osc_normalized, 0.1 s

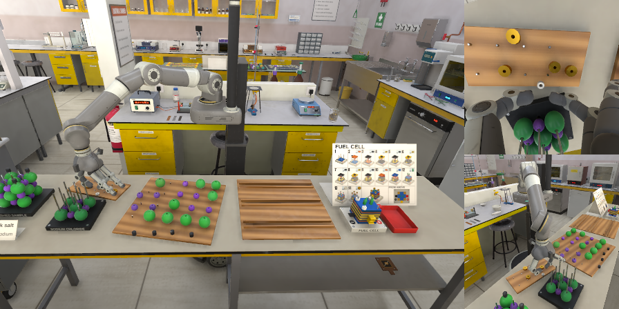R 566 518 55, -5 2 -100, -95 30 5, 26, tips 0 -26 158, 30 123 159, 0 24 160, -30 125 157. Base. Camera 11 1479 775, -6 -87 -49, -100 5 3

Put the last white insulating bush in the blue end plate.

[-0.003, -0.005, -0.045, 0.000, 0.000, 0.000, 0.65, 0.000, 0.000, 0.000, 0.000, 0.000, 0.000, 0.000, 0.000, 0.000, 0.000, 0.000, 0.000, 0.000, 0.000, 0.000]
